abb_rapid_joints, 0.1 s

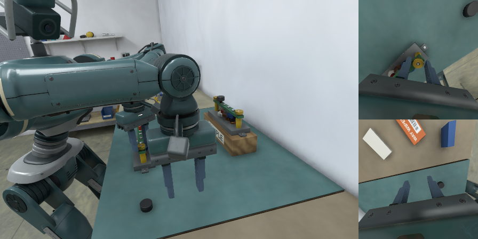R joints 110 47 -109 80 -76 88 -81, 534 -305 127, 0 0 -100, -93 -37 0, 46. L joints 101 3 -98 98 -79 81 60, 355 -72 84, 0 0 -100, -56 -83 0, 35. Torso joints 348. Base. Camera 593 -595 384, -18 91 -37, 98 16 -8
T_ROB_R: MoveAbsJ [109.6,46.6,-109.3,80.0,-76.2,87.6,-81.1], vmax, fine, tool0;
T_ROB_R: g_MoveTo 46.0;
T_ROB_L: MoveAbsJ [101.5,3.2,-97.5,98.4,-79.5,81.5,59.7], vmax, fine, tool0;
T_ROB_L: g_MoveTo 34.8;
Set_torso [347.8];
Set_base [0.0,0.0,0.0];

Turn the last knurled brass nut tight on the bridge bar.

T_ROB_L: MoveAbsJ [102.9,3.0,-98.8,98.5,-78.3,80.0,88.2], vmax, fine, tool0;
